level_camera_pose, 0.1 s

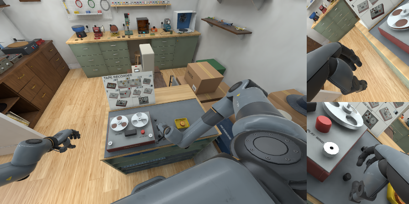R 57 709 320, 0 100 0, -29 0 96, 23, tips 17 19 108, 26 73 109, 6 44 75, -13 40 67. L -458 601 221, 0 100 0, 14 0 -99, 35, tips 17 -21 124, 26 -73 125, 6 -72 124, -15 -72 121. Base. Head -19 49. Camera 752, 0 75 66, 100 0 0
R514677330500600500471500596023t500500500i500500500m500500500r500500500 L386650305500600500514500401035t500500500i500500500m500500500r500500500 B500500500 E500500

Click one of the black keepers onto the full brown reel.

R513679329500600500471500596016t500505500i500495500m500500499r500500499
